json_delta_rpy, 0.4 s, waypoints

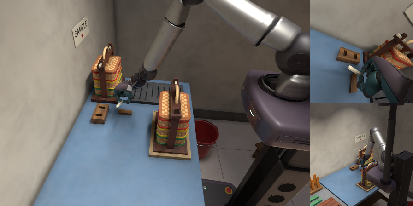R 608 -198 81, 3 0 -100, 94 -33 3, 0, tips 18 38 105, 19 55 108, 7 44 64, -9 41 58, -20 38 54. Base. Camera 398 548 717, 6 -77 -63, -99 -13 6

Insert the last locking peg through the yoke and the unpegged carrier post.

{"arm": {"position": {"x": -36.4, "y": 55.2, "z": 42.5}, "rotation": {"roll": -1.7, "pitch": -1.9, "yaw": -29.3}, "thumb": {"thumb_x": 1.5, "thumb_y": 11.7, "thumb_z": -7.0}, "index": {"index_x": 2.9, "index_y": -13.7, "index_z": -8.7}, "middle": {"middle_x": -0.1, "middle_y": 0.0, "middle_z": 0.6}, "ring": {"ring_x": -0.2, "ring_y": 0.2, "ring_z": -0.6}, "little": {"little_x": 1.1, "little_y": -0.4, "little_z": 0.5}}}
